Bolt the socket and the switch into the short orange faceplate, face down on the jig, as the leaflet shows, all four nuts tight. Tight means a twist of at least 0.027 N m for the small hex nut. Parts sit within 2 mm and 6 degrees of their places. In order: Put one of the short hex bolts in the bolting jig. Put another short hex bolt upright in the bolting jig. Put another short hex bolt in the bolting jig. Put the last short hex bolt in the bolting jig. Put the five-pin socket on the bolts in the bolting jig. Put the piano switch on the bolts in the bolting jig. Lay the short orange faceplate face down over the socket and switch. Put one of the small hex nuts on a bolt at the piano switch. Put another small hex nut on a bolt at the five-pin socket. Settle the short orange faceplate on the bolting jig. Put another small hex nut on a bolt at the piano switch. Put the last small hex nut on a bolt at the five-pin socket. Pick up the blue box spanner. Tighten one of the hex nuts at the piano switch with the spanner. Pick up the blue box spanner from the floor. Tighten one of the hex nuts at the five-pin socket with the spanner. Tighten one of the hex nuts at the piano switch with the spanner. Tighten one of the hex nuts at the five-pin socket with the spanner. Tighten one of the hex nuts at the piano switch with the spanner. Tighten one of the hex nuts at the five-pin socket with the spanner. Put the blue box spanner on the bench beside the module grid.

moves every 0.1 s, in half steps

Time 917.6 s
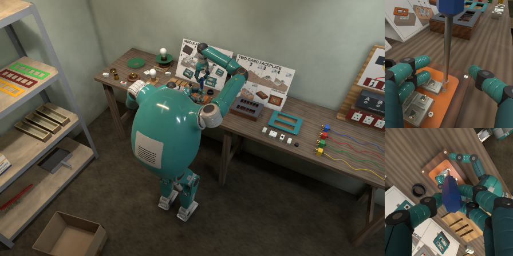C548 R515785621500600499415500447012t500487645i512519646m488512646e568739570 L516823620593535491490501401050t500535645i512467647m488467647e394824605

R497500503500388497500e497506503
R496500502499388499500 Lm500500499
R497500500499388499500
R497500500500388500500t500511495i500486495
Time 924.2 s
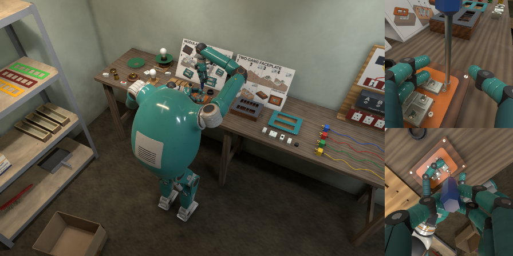C548 R515785620502600499541498409012t500486645i512519646m488511645e567739570 L516823620593535491490501401050t500535645i512467647m488467647e394824605

hold
R497500500
hold
hold
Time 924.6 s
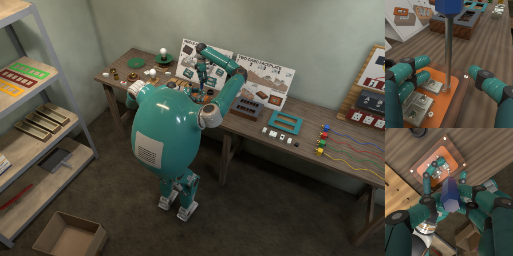C548 R514785620501600499541499409012t500486645i512519646m488511645e567740570 L516823620593535491490501401050t500535645i512467647m488467647e394824605

R501500501500498500500
hold
R500500500500500500500 Lm500501499
L500500500
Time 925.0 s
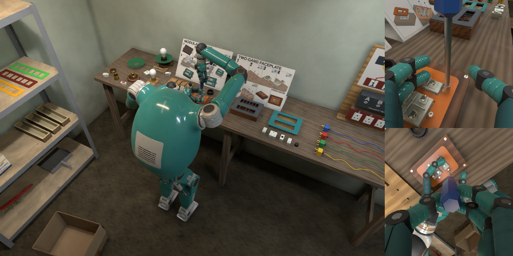C548 R514785620501600499542499409012t500486645i512519646m488511645e567740570 L516823620593535491490501401050t500535645i512467647m488467647e394824605

R500494500 L500494500
R500486500 L500488500m500501500
R500476500 L500482500
R500468500 L499480501m500500501
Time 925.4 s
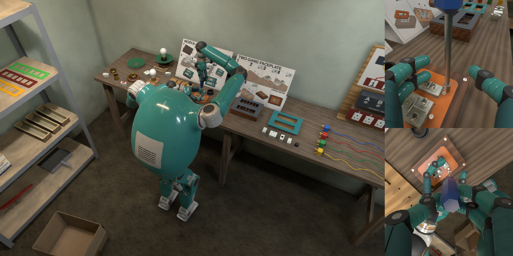C548 R514781620501600499542499409012t500486645i512519646m488511645e567738570 L516820620593535490490500401050t500535645i512467647m488468646e394823606

R500464500 L490482502
R497466500500506500500e494476497 L479484502m500499500
R492468506500528506500e493478499 L456476505
R486472512499554510500e492484500 L439464509
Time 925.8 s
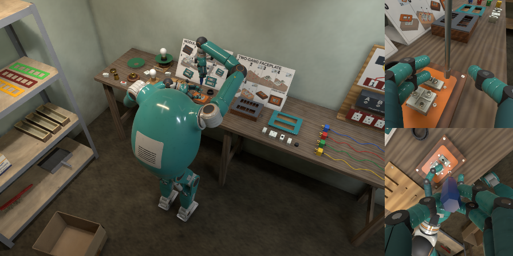C548 R513774621499600499528500404012t500486645i512519646m488511645e565734570 L509815621593535491490500401050t500535645i512467647m488467646e389821607

R482480513497568511500e490488502 L431454514
R481492515496574513500e492494503 L431448520e442460500
R481498517496576513500e494498503 L436440524e449458504
R481502517493574513500e494502503 L440436526499500501500e456456508
